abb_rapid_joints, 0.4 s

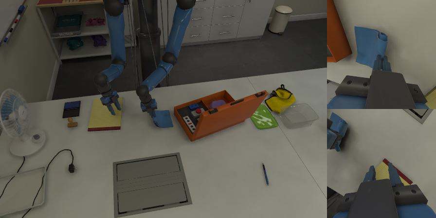R joints 18 6 111 17 -108 -57, 487 -285 160, 22 22 -95, 71 -71 0, 39. L joints -40 26 66 -12 -100 35, 475 -59 62, 2 25 -97, -7 -97 -25, 6. Torso joints 701. Base. Camera 1445 -150 1182, -67 11 -74, 17 99 0
T_ROB_R: MoveAbsJ [18.4,6.5,110.9,17.1,-108.2,-56.6], vmax, fine, tool0;
T_ROB_R: g_MoveTo 38.7;
T_ROB_L: MoveAbsJ [-40.1,26.0,65.9,-11.7,-100.2,34.8], vmax, fine, tool0;
T_ROB_L: g_MoveTo 6.2;
Set_torso [700.9];
Set_base [0.0,0.0,0.0];

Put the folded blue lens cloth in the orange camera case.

T_ROB_L: MoveAbsJ [-40.1,23.1,77.2,-15.6,-106.7,21.1], vmax, fine, tool0;
T_ROB_L: g_MoveTo 4.6;
